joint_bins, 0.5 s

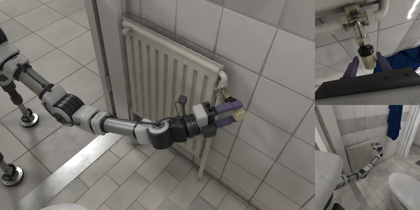R joints 35 55 -5 55 -94 41 -161, 1013 -329 593, 97 17 17, -16 -4 99, 53. Torso joints 169. Camera 751 -803 1179, 5 66 -75, 100 -8 0

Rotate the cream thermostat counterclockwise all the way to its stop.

147 153 86 132 55 164 221 122 128
